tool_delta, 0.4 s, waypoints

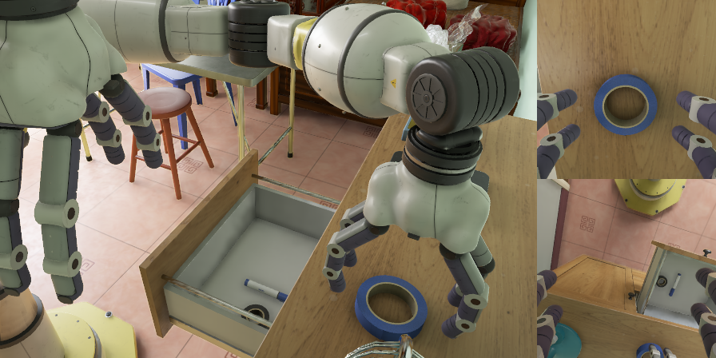R -211 349 397, 0 100 0, 16 0 99, 202, tips 30 -117 235, 29 116 235, -29 116 235, -29 -116 235. L 208 539 422, 0 100 0, 89 0 -45, 147, tips 29 87 234, 29 -86 234, -29 -86 234, -29 86 234. Camera 1403, 1 61 79, 100 -1 0

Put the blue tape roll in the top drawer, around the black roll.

Ri500500500m500500500 L501500516500500500476t500488500i500513500m500513500r500486500
